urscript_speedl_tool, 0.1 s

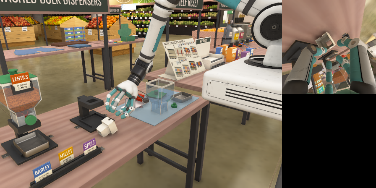R -121 390 819, -52 71 -47, -53 -71 -48, 39, tips 0 -23 147, 46 -15 146, 18 24 147, -18 24 147, -47 -15 147. Base. Camera 480, 0 36 93, 100 1 0

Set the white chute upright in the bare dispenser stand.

speedl(in_tool([0.000, 0.000, 0.000, 0.00, 0.00, 0.00]), a=5)
rq_move(200)
set_thumb([0.000, 0.000, 0.000])
set_index([0.000, 0.000, 0.000])
set_middle([0.000, 0.000, 0.000])
set_ring([0.000, 0.000, 0.000])
set_little([0.000, 0.000, 0.000])
set_base([0.000, 0.000, 0.00])
